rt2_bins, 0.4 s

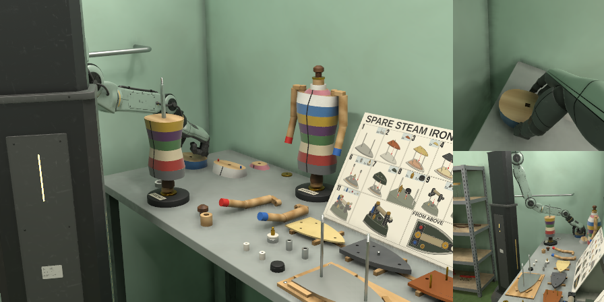R 492 -390 25, 26 9 -96, 31 -95 0, 57, tips 19 4 149, 19 107 150, 8 53 80, -13 49 72. Base. Camera -1460 -232 598, 95 -14 -27, -15 -99 -2

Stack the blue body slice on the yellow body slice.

0 125 130 194 130 128 133 162 128 128 128 128 128 128 128 129 126 128 129 126 128 128 128
